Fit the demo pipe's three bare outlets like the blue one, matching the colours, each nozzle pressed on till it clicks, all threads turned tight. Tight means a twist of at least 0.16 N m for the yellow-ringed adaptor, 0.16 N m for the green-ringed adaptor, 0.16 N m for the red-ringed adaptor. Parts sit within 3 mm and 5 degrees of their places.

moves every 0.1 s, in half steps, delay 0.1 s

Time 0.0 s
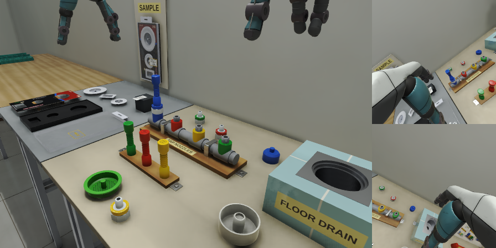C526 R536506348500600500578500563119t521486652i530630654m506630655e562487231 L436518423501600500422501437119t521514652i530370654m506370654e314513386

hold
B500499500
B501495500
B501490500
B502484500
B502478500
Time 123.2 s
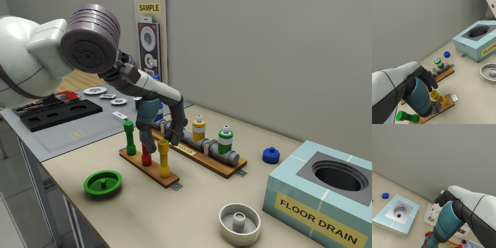C526 R577506307500600500578500563119t521486652i530630654m506630655e604487190 L487568369500600500429500429027t522466653i534419654m509418655e356543349

Lt500491500i500510500m500511500
L500502500t500492500i500505500m500505500
Lt499500500i500501500m500501500
Lt501489496i499505498m500505497
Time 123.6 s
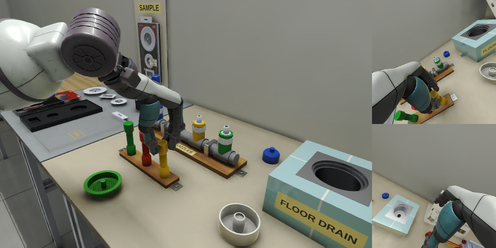C526 R577506307500600500578500563119t521486652i530630654m506630655e604487190 L487569369500600500429500429019t522463654i534424655m509423655e356542349

Lt502479493i498511496m499511495
L500498500t503473490i497513495m499514494
L500488500m499513494
L500472500t503473490i498514495m499514494
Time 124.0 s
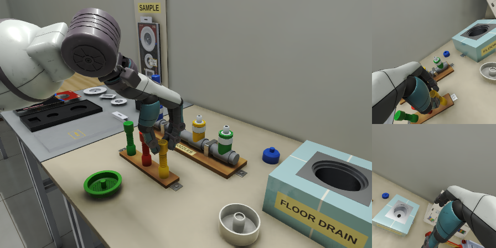C526 R577506307500600500578500563119t521486652i530630654m506630655e604487190 L487568369500600500429500429015t522460652i533425654m509424654e356542349

L500456500t503474491
L502434504
L508414510t502480494i498511497m500511496
L517406523t502482495i498509497m500510496
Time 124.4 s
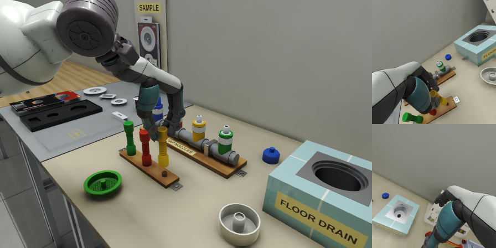C526 R577506307500600500578500563119t521486652i530630654m506630655e604487190 L488553370500600500429500430015t522460653i535426655m509424654e358535351

L529412539
L540424557
L546436568e545412514
L551444574t502478493i497511496m500511495
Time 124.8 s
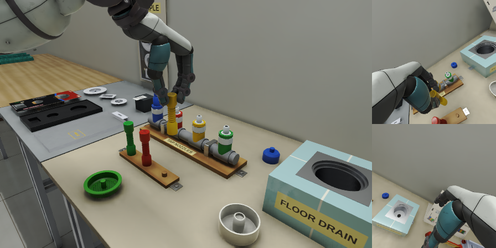C526 R577506307500600500578500563119t521486652i530630654m506630655e604487190 L494540380500600500429499430015t522461653i534426654m509424654e365517353

L553448574t503476492i497512496m499513495
L550452572502498500500t503473490i497514495m499514494
L546460566
L538474555
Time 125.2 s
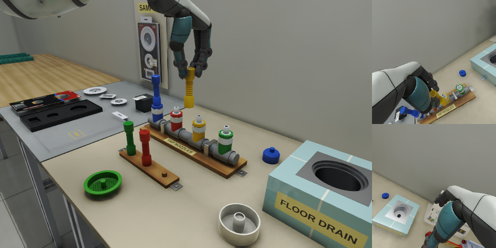C526 R577506307500600500578500563119t521486652i530630654m506630655e604487191 L504530394499600499429499429015t522460653i534426654m508424655e376501355

L527490541502500498500
L515502526
L506504512t503476492i498512496m500513495
Lt502482495i498510497m500510496
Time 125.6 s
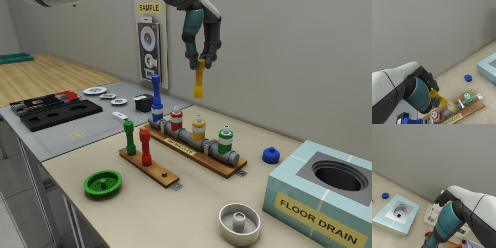C526 R577506307500600500578500563119t521486652i530630654m506630655e604487190 L508529400500600500429499429015t522460653i534426654m509424655e380497356

hold
Lt502482494
L500504500
L500520502
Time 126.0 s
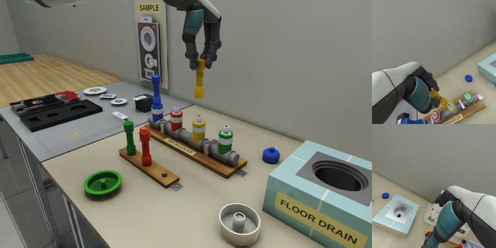C526 R577506307500600500578500563119t521486652i530630654m506630655e604487190 L508529400500600500429500429015t522461653i534426655m509424655e380498356

L502538502
L502550502
L502550500
L500542500
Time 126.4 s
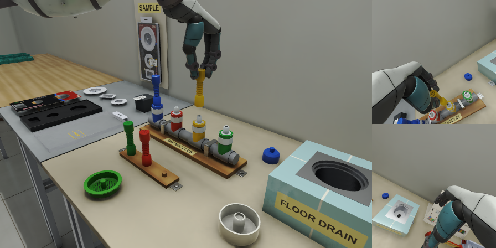C526 R577506307500600500578500563119t521486652i530630654m506630655e604487190 L509538400500600500430500429015t522461653i534426655m509424655e379501357

L500532500
L500522500
L500520500
L500518500
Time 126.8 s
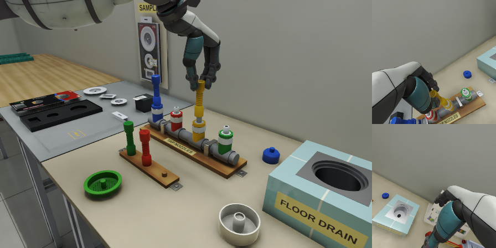C526 R577506307500600500578500563119t521486652i530630654m506630655e604487190 L509543400500600500429500429015t522461653i534426655m509424655e378502357

L500518500
L500512500
Lt502480493m499511495
Lt503477493i498512496m499512495
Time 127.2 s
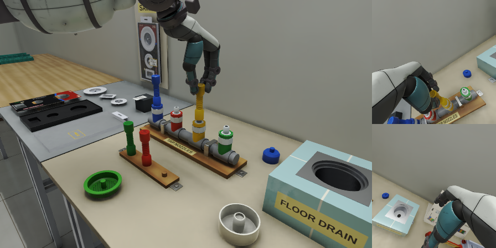C526 R577506307500600500578500563119t521486652i530630654m506630655e604487190 L509545400500600500430500429015t522461653i534426655m508424654e378503357

Lt503474491i498513495m499513494
Lt503473491i497514495m500514494
L500510500
L500516500t503473490i497513495
L500524500
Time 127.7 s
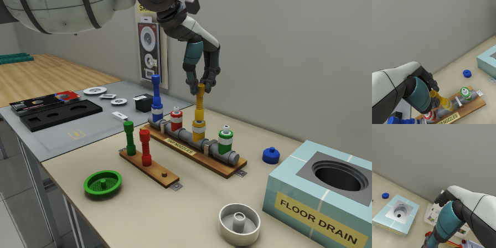C526 R577506307500600500578500563119t521486652i530630654m506630655e604487190 L509545400500600501430501429015t521461653i534427654m509424654e378503357

L500530500
L500528502
L500532502
L500536502
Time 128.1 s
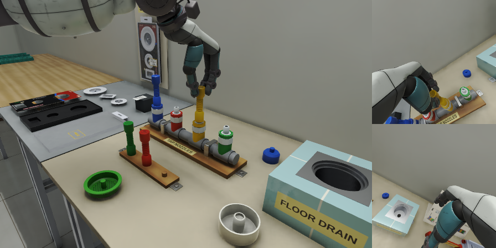C526 R577506306500600500578500563119t521486652i530630654m506630655e604487190 L509547400501600501429501429015t521461652i534427654m509424654e378504357

L498536504
L498530502
L498530502
hold
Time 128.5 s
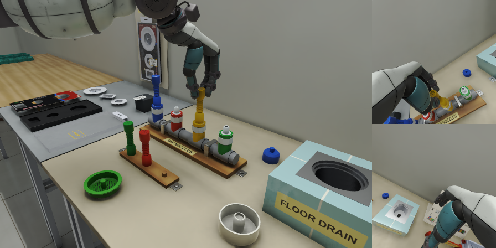C526 R577506306500600500578500563119t521486652i530630654m506630655e604487191 L509548400501600501430502429014t521460652i534426654m509424654e378504357

hold
L498520502
L498510502e500506502
L500504502e502508504
L500498502e502502502
L500496500
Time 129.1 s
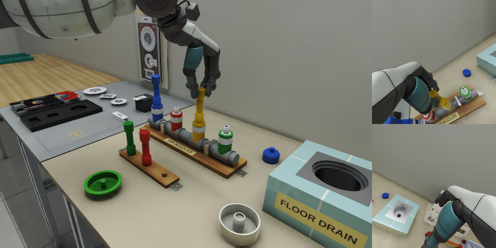C526 R577506307500600500578500563119t521486652i530630654m506630655e604487190 L509548400500600500430500429015t521460652i534426654m509424655e378505358

L500494500
Lt502480493i498510496m499511495
Lt502479493i498511496
Lt503476492i498512496m499513494
Lt503474491i497514496m499514494
hold
L500496498t501486496i498507498m500507497
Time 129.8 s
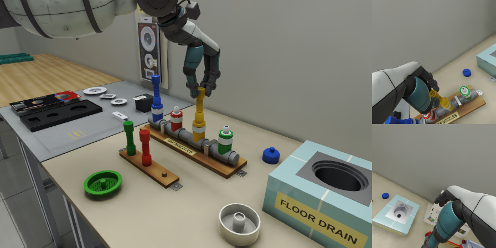C526 R577506307500600500578500563119t521486652i530630654m506630655e604487190 L509547400500600500429500429015t521460652i534426655m508424655e378505358

L500500498t501500500i500500499m501500500
Lt500501500i501499499m500499500
Lm500499500
Lt500500499i500499500
Lt500501500m500499500
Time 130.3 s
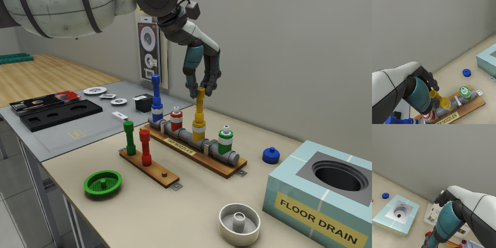C526 R577506307500600500578500563119t521486652i530630654m506630655e604487190 L509547400500600500430500429019t521463652i535424654m508422655e378505358

Lt500505500i499495500m500495500
Lt500510500i500489500m500490499
Lt500511501i499485500m501487499
L500498500t500510500
L500496500
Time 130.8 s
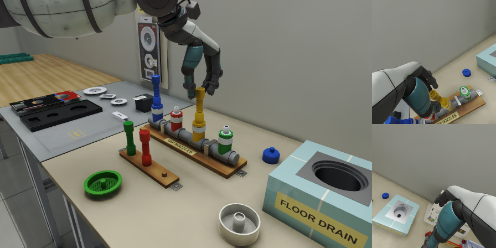C526 R577506307500600500578500563119t521486652i530630654m506630655e604487190 L509547400500600500429500429044t521474653i534410654m509409654e378505358

L500488500t500503500
L500480500
L500460498
L498442498
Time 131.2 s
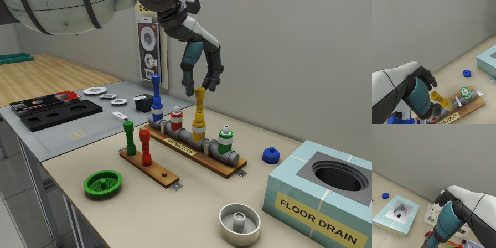C526 R577506307500600500578500563119t521486652i530630654m506630655e604487190 L509543400500600500429500429049t521477653i533408654m509408654e378503357

L474446487
L445472472
L421512463
L413546459
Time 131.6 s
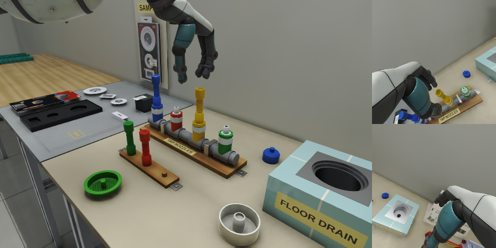C526 R578506307500600500578500563119t521486652i530630654m506630655e604487190 L500537395500600501430501429049t521477653i533408654m509407654e371508355

L410568457
L414572457
L419568459
L423564461
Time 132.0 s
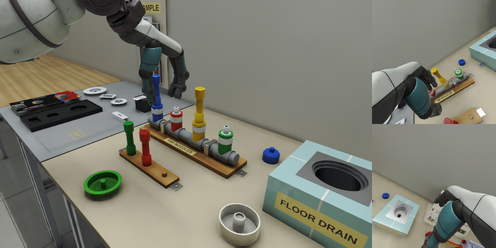C526 R577506307500600500578500563119t521486652i530630654m506630655e604487190 L483550387501600501430501429049t521477653i533408654m509407654e358536350

L437552468e465610467
L455538476498502502500
L476522487
hold
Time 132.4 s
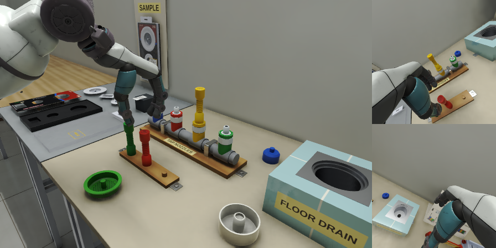C526 R577506307500600500578500563119t521486652i530630654m506630655e604487190 L473558382501600500429501430049t521477653i533408654m509407654e353554345

hold
hold
hold
L502516500t500499500
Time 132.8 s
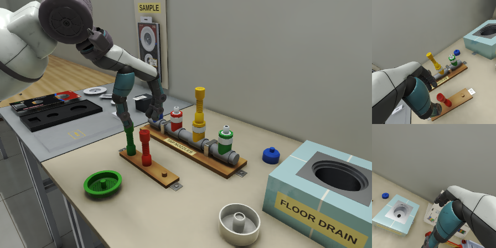C526 R577506307500600500578500563119t521486652i530630654m506630655e604487191 L473558382500600500429500429049t521477653i533408654m509407654e353553345

L506530498t501494500i500502500m500502500
L506540498t500498500i500501500m500501500
L504538498t500497500i500501500
L502532500t501489498i500506499m499505499
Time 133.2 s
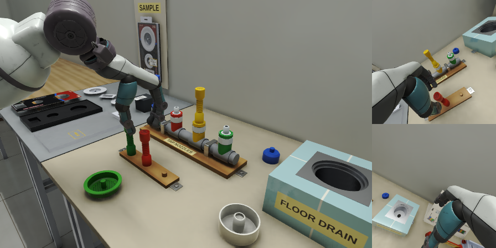C526 R577506307500600500578500563119t521486652i530630654m506630655e604487191 L474565382500600500429500429044t521473653i533409654m509409654e352556344

L502526498t500498500i500503500m500502500
L500518500t500497500i500505500m500505500
L500512500t499497501i500506501m500506501
Lt500492500i500509500m500510500
